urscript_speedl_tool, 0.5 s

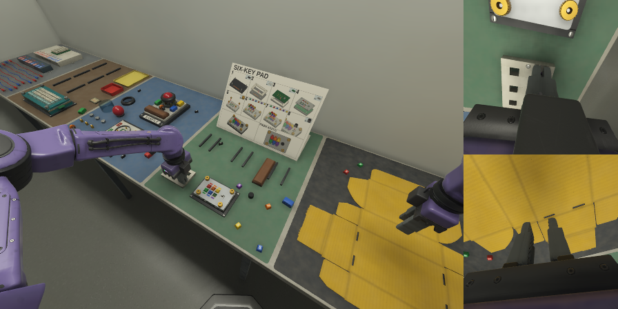R 446 485 195, 0 100 0, -66 0 -75, 24. L -185 608 413, 0 100 1, -52 1 -85, 3. Base. Camera 638, 0 75 66, 100 0 0

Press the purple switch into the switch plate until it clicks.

speedl(in_tool([0.000, 0.000, 0.000, 0.00, 0.00, 0.00]), a=5) # right
rq_move(190) # right
speedl(in_tool([0.147, -0.011, -0.064, 0.00, 0.00, 0.00]), a=5) # left
rq_move(254) # left
set_base([0.000, 0.000, 0.000])
